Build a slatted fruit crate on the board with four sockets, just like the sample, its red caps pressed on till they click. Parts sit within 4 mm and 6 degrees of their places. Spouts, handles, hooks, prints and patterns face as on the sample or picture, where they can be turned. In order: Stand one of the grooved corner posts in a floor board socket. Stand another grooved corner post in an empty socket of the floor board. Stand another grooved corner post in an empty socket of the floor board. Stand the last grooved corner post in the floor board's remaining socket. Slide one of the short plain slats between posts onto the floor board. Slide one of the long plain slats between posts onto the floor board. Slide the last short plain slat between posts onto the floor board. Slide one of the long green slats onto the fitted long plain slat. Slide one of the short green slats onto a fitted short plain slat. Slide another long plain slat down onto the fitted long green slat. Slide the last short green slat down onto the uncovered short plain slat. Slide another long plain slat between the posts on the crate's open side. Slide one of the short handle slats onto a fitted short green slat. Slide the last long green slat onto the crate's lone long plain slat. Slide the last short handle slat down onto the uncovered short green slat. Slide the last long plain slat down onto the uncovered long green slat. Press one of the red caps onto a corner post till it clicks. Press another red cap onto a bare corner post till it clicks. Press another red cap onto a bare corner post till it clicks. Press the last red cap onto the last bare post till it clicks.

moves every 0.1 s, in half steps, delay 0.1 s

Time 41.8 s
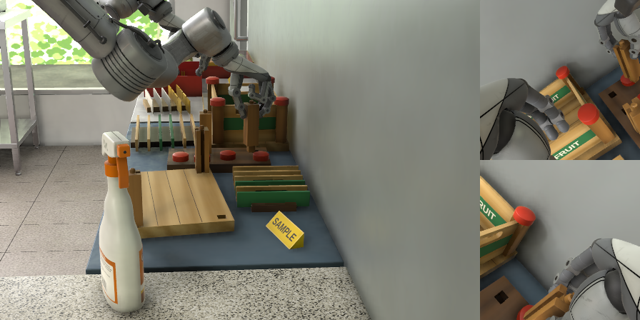C519 R510600614503600501591497541022t516532634i526570635m508571635r489545561e456555519 L471586657501600499400501491041t514478634i526421636m507421635r489456571e376538711

R479496394500448502500t505541480e510472359 L540536408502504498500
R479496394500450502500t505541480e509456365 L539532414
R479496392500450502500t505541480e508442369 L532528425500502498500
R481496393500450502500t505541480e509430376 L525524442
R481496393500450502500t505541480 L515522464
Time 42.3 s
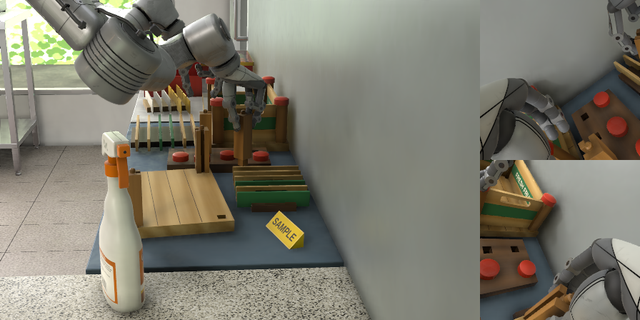C519 R505600587503600501563497578022t516532634i526570635m508571635r489547560e457543483 L481595636502600500400502493041t514478634i526421636m507421635r489456571e390549696

R481496393500450502500t505541480m498477489 L505518483
R481494393502450502500t505541480 L499510496
R479494394499448504500t505541480
R481494397499448504500t506541480
R483496395500450502500t506541480
